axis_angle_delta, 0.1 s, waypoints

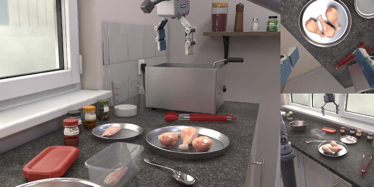R 373 -54 290, 3 -17 -98, 98 -20 7, 100. Camera -120 618 328, 67 -72 -18, -73 -68 0

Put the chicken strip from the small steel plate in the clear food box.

position: 2.7 0.2 -1.3; rotation: -0.19 0.16 0.97 31.1; gripper: 9.7
